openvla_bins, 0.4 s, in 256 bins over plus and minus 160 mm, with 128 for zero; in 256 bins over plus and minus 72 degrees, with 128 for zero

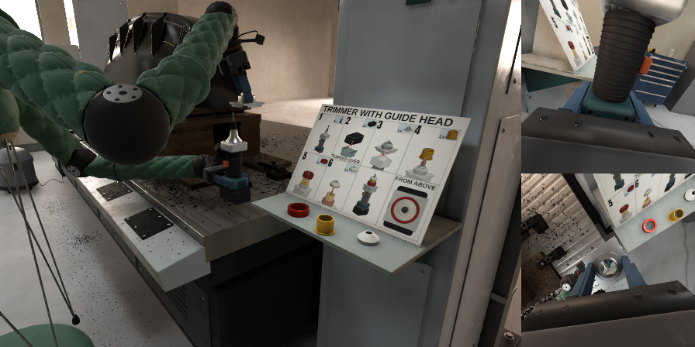R -41 -219 918, 30 88 38, 31 28 -91, 47. L -75 23 1030, 63 24 -74, -77 19 -60, 64. Base. Camera 461, 0 -95 -30

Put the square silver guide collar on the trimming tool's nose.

98 126 158 128 128 128 87 128 128 128 128 128 128 125 128 128 128
